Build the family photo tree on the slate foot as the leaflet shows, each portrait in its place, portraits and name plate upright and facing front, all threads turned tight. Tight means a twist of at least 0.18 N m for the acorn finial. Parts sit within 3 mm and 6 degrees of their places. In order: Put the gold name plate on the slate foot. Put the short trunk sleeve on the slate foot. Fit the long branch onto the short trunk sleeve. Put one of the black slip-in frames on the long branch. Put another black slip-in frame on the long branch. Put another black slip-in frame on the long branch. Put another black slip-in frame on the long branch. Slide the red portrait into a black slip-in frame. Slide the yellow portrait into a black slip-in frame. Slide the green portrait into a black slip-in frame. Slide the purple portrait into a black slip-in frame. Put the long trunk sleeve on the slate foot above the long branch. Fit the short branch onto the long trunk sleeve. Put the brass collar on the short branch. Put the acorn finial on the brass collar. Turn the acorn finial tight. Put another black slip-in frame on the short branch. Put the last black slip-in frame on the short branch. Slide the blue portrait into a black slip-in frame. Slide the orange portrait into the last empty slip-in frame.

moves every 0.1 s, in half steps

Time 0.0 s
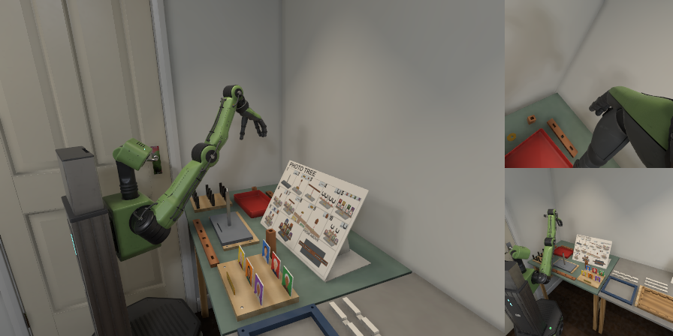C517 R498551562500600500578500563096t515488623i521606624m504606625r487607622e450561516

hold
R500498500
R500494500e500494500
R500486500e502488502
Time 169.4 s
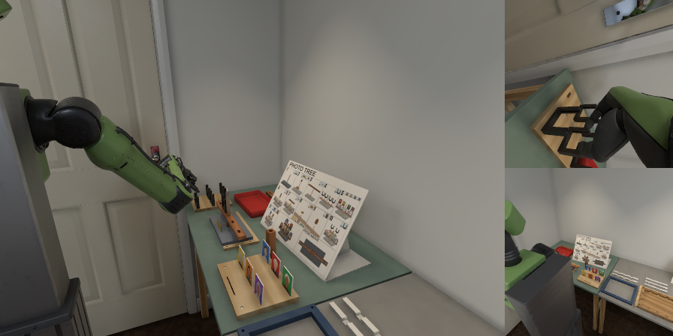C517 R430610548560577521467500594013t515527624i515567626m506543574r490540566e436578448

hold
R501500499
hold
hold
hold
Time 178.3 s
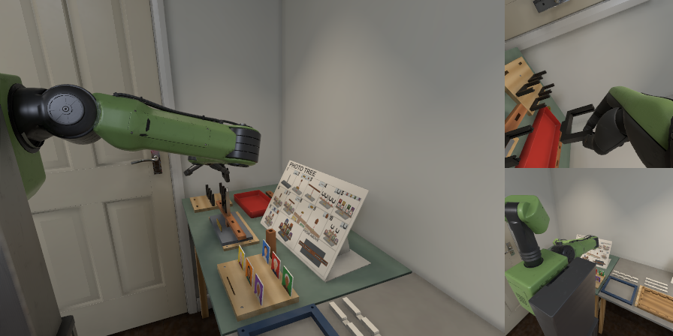C517 R474577509553574541479465591000t511539624i516555626m506543567r490537559e493532406

B500500447
B500500459
B500500475
R496500502
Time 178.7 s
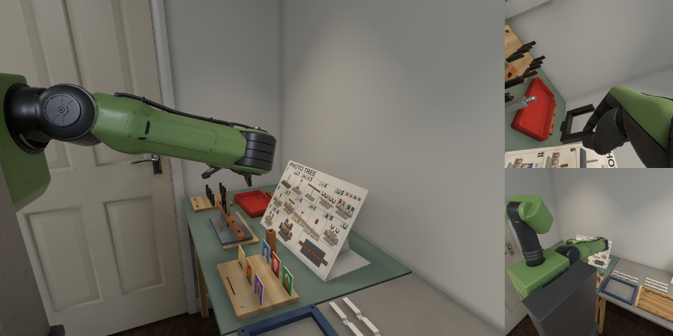C517 R494577495558574534491465593000t511539624i516555626m506543567r490537559e499532391

hold
R496500502
R497498501500498500500
hold
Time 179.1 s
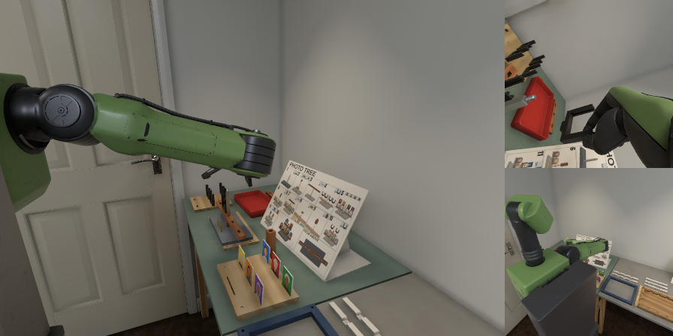C517 R493577496558574534490465593000t511539624i516555626m506543567r490537559e499533391

hold
hold
R500504500
R500518500e500520500
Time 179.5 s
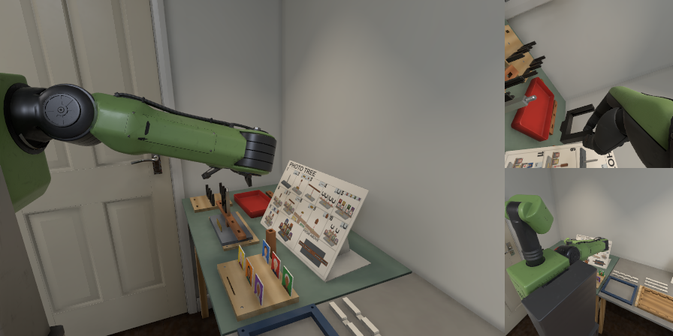C517 R493577496558574534490465593000t511539624i516555626m506543567r490537559e499532391

R500536500e500538500
R500550500e498552499
R500554500e497560498
R498552499e497558498
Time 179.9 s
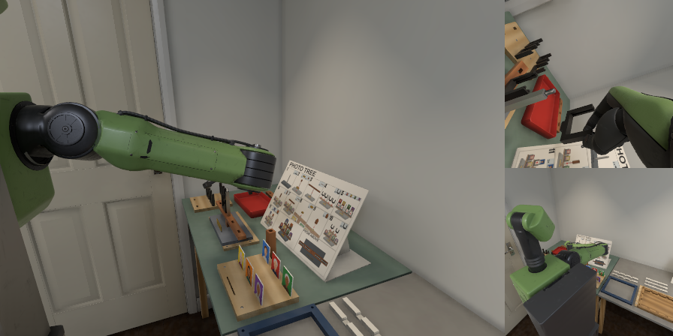C517 R493587496558574534490465593000t511539624i516555626m506543567r490537559e498543391

R498546499e500546500
R500532500e507524505
R500516500e505506503
hold
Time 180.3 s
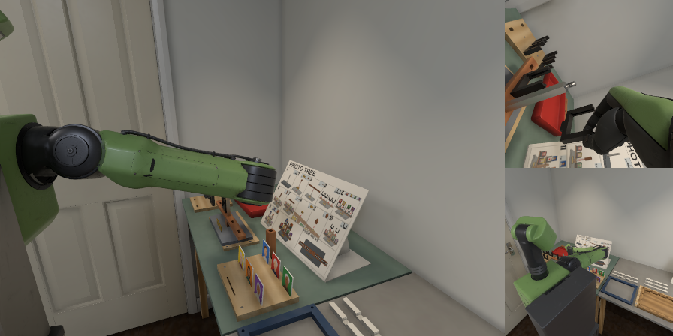C517 R493594496558574534490465593000t511539624i516555626m506543567r490537559e499549391

R498498499
hold
hold
R487506487496498499500
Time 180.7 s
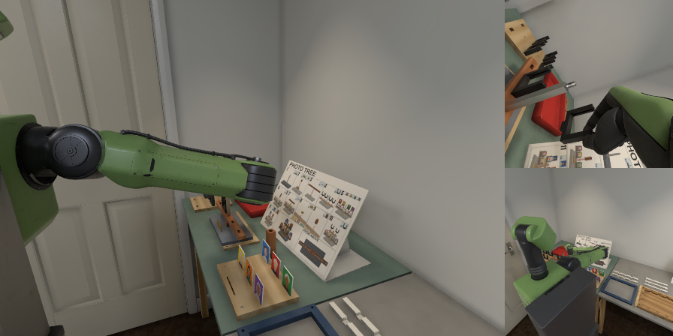C517 R493594496558574534490465593000t511539624i516555626m506543567r490537559e499549391

R473514469491496499500
R456524451487492501500
R447532442483492503500
R450532446483492503500
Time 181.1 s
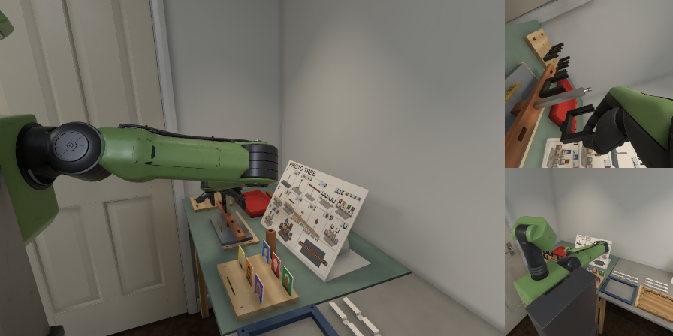C517 R485598487556577531485473595000t511539624i516555626m506543567r490537559e501538393

R458528455486494503500
R469522467489496502500
R480518476493496503500
R489510488496498502500
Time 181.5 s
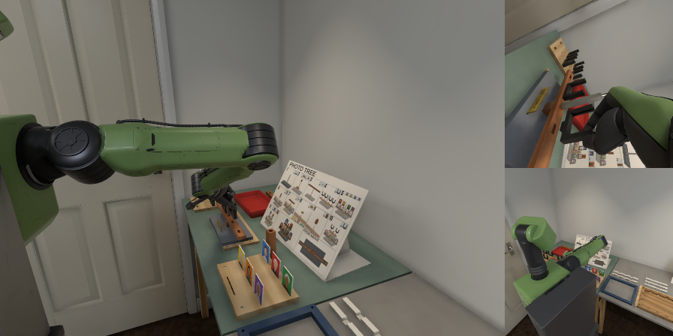C517 R478603480554580527482480596000t511539624i516555626m506543567r490537559e501531396

hold
hold
hold
hold
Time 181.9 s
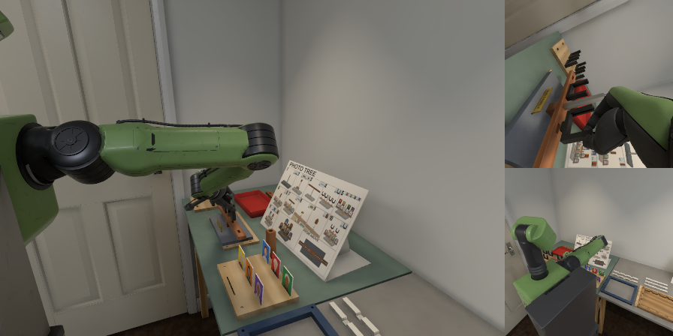C517 R477604479553580526482480596000t511539624i516555626m506543567r490537559e501530397

hold
hold
R500500500
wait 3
R501504498499500502500
R501508498
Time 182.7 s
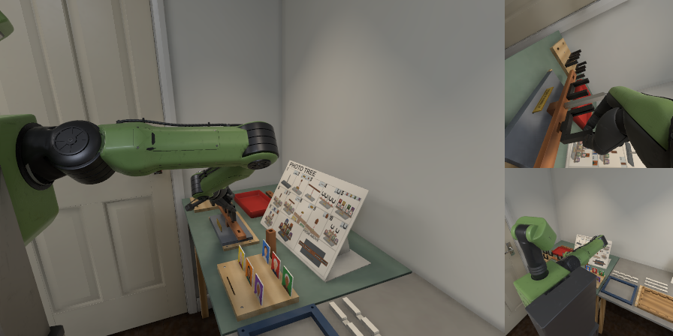C517 R478604479553581526482480596000t511539624i516555626m506543567r490537559e501529397

R503508499499500502500
R502506501499500502500
R503504502499500502500
R504504505501500503500
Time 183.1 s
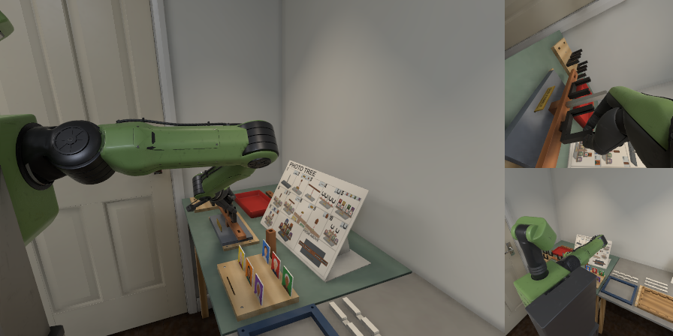C517 R478606479552582526482481597000t511539624i516555626m506543567r490537559e501529398

R503506502
R501506498499498502500
hold
hold
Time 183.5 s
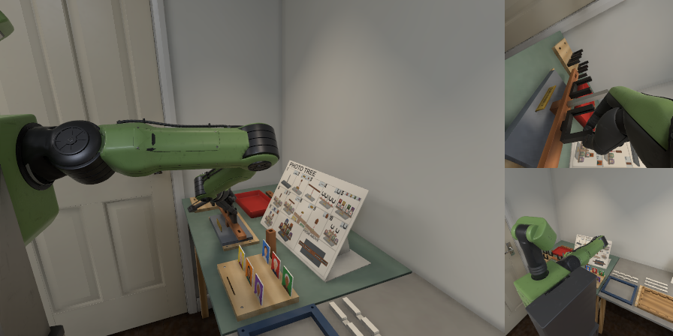C517 R479607479551582526482481596000t511539624i516555626m506543567r490537559e501530397

hold
hold
hold
hold
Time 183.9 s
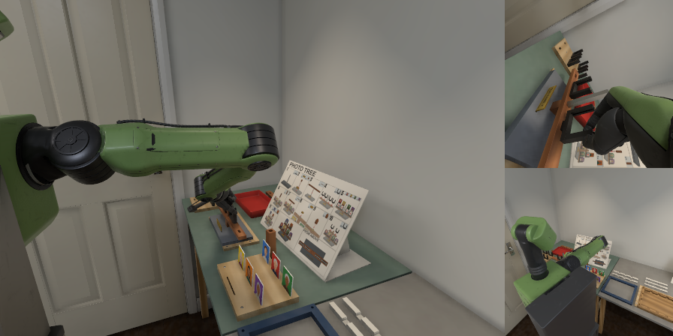C517 R479607479551582526482481597000t511539624i516555626m506543567r490537559e501530397

R500504500501500503500
R502508501499500504500
R503508499
R503506499
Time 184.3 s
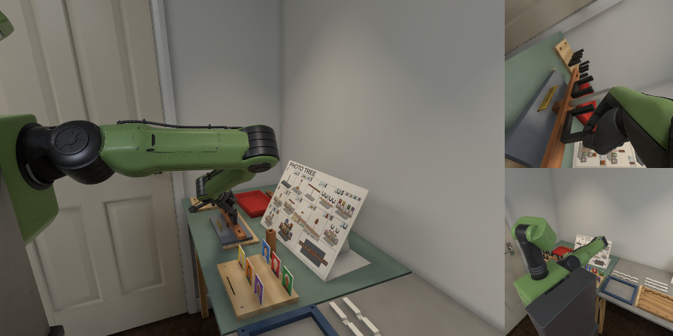C517 R479608479549584525482481597000t511539624i516555626m506543567r490537559e501531396

R500504500
hold
hold
Rt505515495i503485494
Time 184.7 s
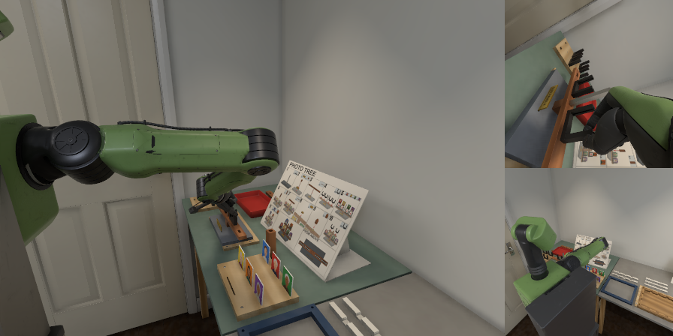C517 R479608479549583525482481597000t511539624i517555626m506543567r490537559e501532395

Rt502505498i501495498
Rt500499500i499501500
Rt500498500i499502500
Rt500497500i499503500
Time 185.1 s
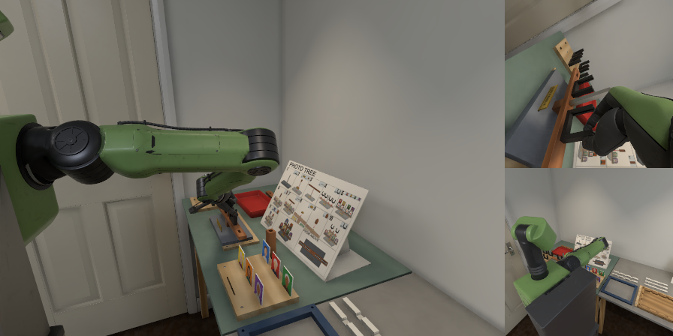C517 R479608479549583525482481597000t511537624i517558626m506543567r490537559e501532395

Rt500496500i499504500
Rt502490500i498510499m500500502r500501504
Rt503492500i499508499m500500505
Rm500500505r500501504
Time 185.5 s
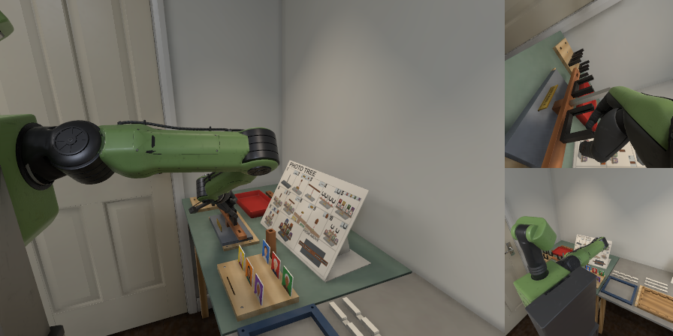C517 R479608479549583525482481597012t513528624i515566625m506543570r490538562e501532395

Rt502499500i500501500m500500505r500502504
Rm500500502
Rm500500502
R497498501
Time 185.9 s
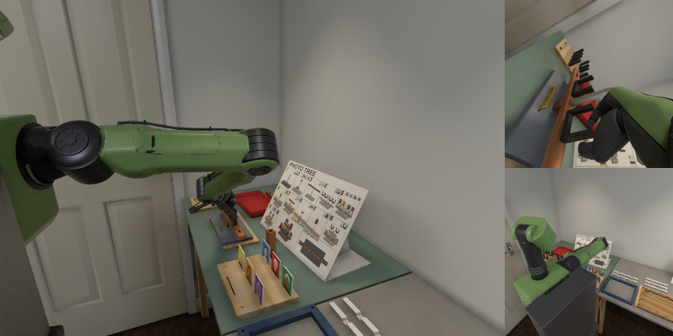C517 R479608479549583525482481597013t514527624i515567625m506543573r490540565e501532395

R491480499502502494500
R488460497505504486500
R485450494505504482500
R486452493506504485500
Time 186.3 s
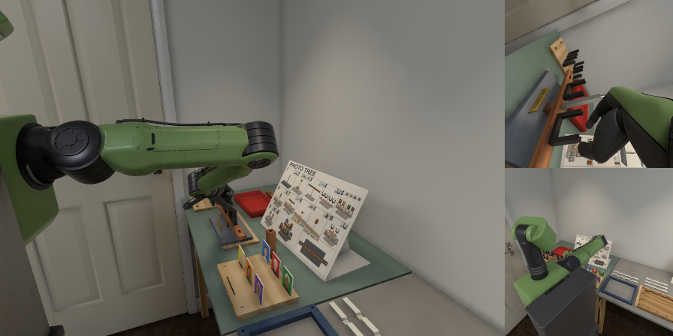C517 R477600478557578527482480596013t514527624i515567625m506543574r490540566e501529398

R492470494504502491500
hold
R503498499
hold
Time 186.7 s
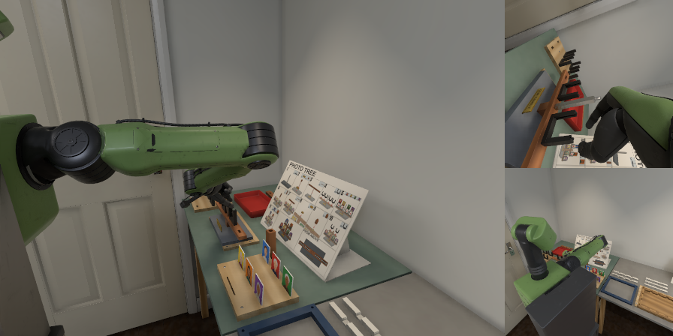C517 R476598478559576527483479596013t514527624i515567625m506543574r490540566e501529397

hold
R500498500500500500500
R500492500e499486504
R500480500e499474504
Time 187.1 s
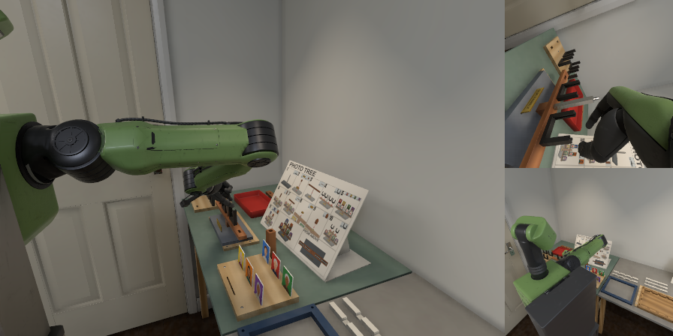C517 R476596478559576527483479596013t514527624i515567625m506543574r490540566e501528398

R498464499e499462502
R498452499e499454502
R500442500e501450503
R500444500e499452502
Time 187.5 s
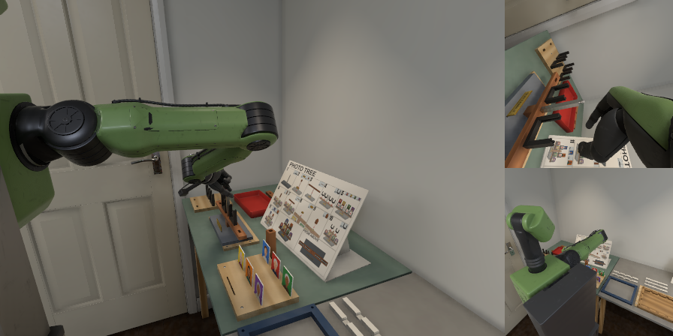C517 R476586478560575527483478596013t514527624i515567625m506543574r490540566e501519398

R501448498e499454502
R501452498e500454500
R501452498e500454500
R501452498e500454500
